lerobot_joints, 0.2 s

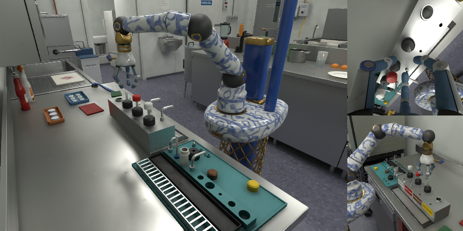R joints -2 45 -74 80 44 86 120, 446 -323 1124, 1 0 -100, -98 18 -1, 42, tips 0 -29 147, 25 15 146, -25 14 146. Torso joints 585. Base. Camera 993 511 1429, -64 -63 -43, -70 72 -1
{"j1.pos": -1.7, "j2.pos": 45.5, "j3.pos": -73.9, "j4.pos": 80.2, "j5.pos": 44.1, "j6.pos": 85.6, "j7.pos": 120.4, "grip.pos": 30, "thumb_x.pos": 0.0, "thumb_y.pos": -29.2, "thumb_z.pos": 146.5, "index_x.pos": 25.0, "index_y.pos": 14.8, "index_z.pos": 146.4, "middle_x.pos": -25.1, "middle_y.pos": 14.5, "middle_z.pos": 146.1, "t1.pos": 584.5, "forward.pos": 0.0, "left.pos": 0.0, "turn_left.pos": 0.0}

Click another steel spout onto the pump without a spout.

{"j1.pos": -9.7, "j2.pos": 40.5, "j3.pos": -73.0, "j4.pos": 84.8, "j5.pos": 39.1, "j6.pos": 83.5, "j7.pos": 109.1, "grip.pos": 30, "thumb_x.pos": 0.0, "thumb_y.pos": -29.4, "thumb_z.pos": 146.8, "index_x.pos": 25.3, "index_y.pos": 14.6, "index_z.pos": 146.6, "middle_x.pos": -25.4, "middle_y.pos": 14.5, "middle_z.pos": 146.3, "t1.pos": 584.7, "forward.pos": 0.1, "left.pos": 0.0, "turn_left.pos": 0.0}
